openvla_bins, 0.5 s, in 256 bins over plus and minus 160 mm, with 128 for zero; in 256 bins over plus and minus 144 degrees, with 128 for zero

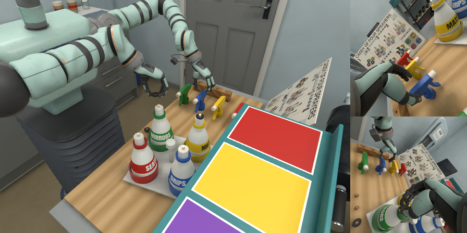R -64 -76 678, 2 76 66, 100 -2 -1, 19, tips 13 22 104, 21 53 105, 5 54 105. L 113 -118 876, 1 75 66, -82 -37 44, 45, tips 12 -11 105, 20 -68 106, 6 -68 105. Base. Camera 607, -2 -76 -66

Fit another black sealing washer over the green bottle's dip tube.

137 137 103 128 128 128 51 128 128 128 128 128 128 128 128 128 128 128 128 128 128 128 140 128 128 128 128 128 128 128 128 128 128 128 128
